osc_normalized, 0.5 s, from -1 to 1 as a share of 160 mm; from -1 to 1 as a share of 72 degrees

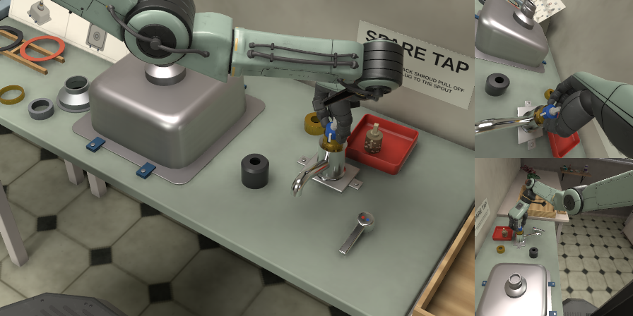R 544 -429 125, 8 -4 -100, 59 81 2, 28, tips 20 28 149, 31 76 150, 8 74 149, -14 52 68. Camera -339 -881 974, 57 45 -69, 61 -79 -1

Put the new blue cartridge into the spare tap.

[0.000, -0.001, 0.006, 0.000, 0.000, 0.000, 0.29, 0.001, -0.048, 0.002, 0.001, 0.067, 0.002, 0.000, 0.075, 0.004, 0.000, -0.006, 0.019]
